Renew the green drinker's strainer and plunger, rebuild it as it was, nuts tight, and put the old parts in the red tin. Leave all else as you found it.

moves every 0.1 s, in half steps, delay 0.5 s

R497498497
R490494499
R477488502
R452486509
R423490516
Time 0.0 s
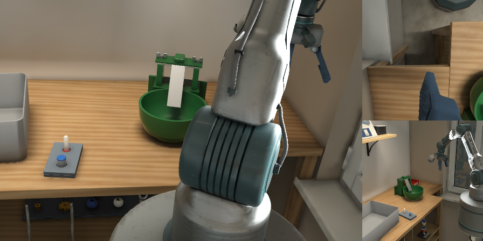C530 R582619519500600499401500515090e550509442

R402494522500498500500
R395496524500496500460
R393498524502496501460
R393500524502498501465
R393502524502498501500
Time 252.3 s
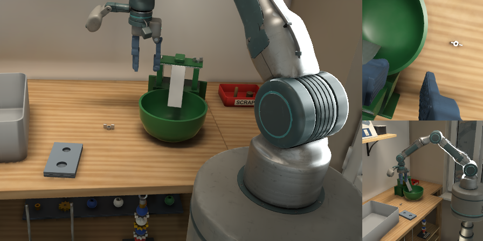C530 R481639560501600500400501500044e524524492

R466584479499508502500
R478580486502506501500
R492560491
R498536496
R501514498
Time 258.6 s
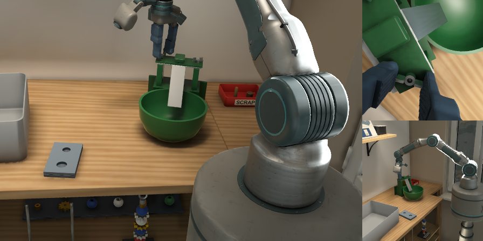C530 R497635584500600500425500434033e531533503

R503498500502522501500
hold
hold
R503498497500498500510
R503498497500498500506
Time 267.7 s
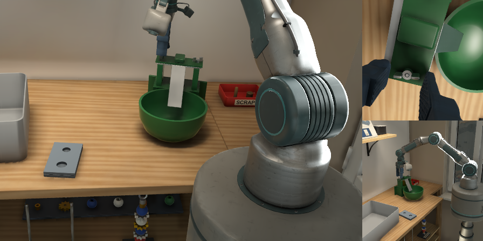C530 R499633581499600500493500400042e533529501

R504502501500482500500
R506504500500480500500
R507504498500480500500
R504502498
R502500501502496501483
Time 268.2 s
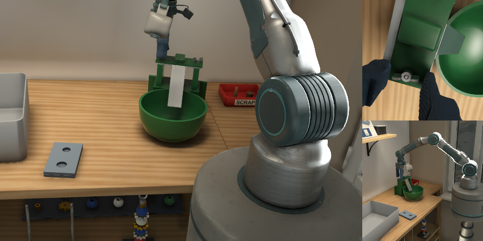C530 R500634581500600500495500400042e532529501

hold
hold
hold
R501496496500506500500
R498498496500534500500
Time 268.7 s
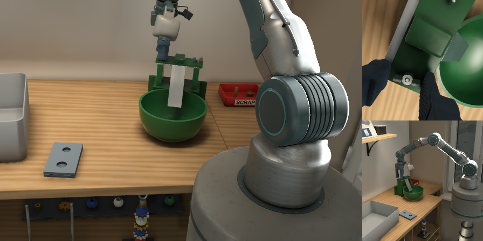C530 R500636582501600500509500400042e532530502

R493498496500566500500
R490498499499582502500
R492498501499584502500
R492498503499582502500
R493498505499578502500
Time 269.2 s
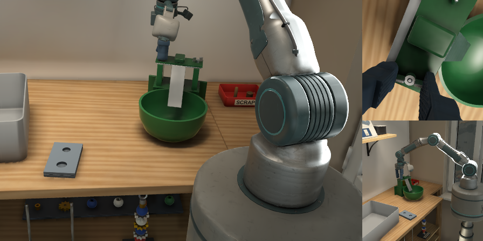C530 R500636583500600500505500400033e532531502

R496498505500566503500
R497498503500552503500
R500498503500544503500
R500498503499542502500
R500498503500544500490
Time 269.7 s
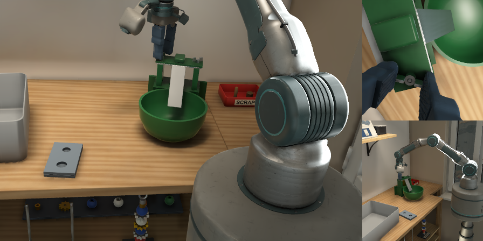C530 R497636584501600500436500423033e531533503

R502498504502542501500
R502498501502526501500
hold
R504498498500504500500
hold
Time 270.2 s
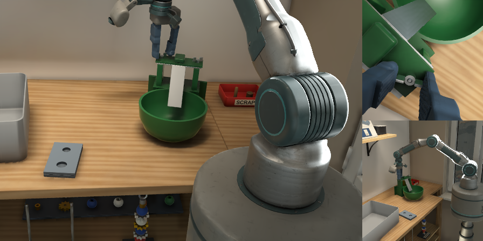C530 R496636585500600500410500457033e530534504

hold
hold
R504498498500502500510
R504498498500502500507
hold
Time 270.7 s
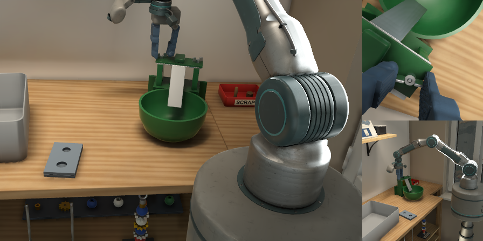C530 R496636586500600500403500475033e530535505

R504498498
R503490497
R500478497
R505456488
R516436472
R536432449502498501521
R553444432
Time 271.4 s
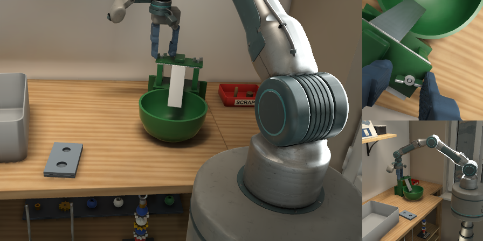C530 R496636586500600499403500476040e530535505

R562458421500500500500
R564468416
R566476414
R569480414
R567488415
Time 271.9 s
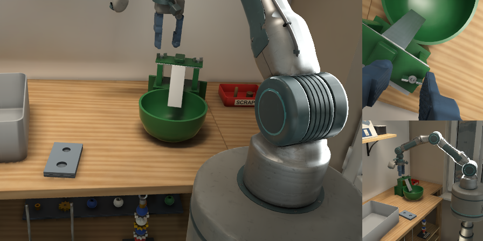C530 R499625580499600500403499476040e533525498

R562500419
R549512437
R528520464
R513518485
hold
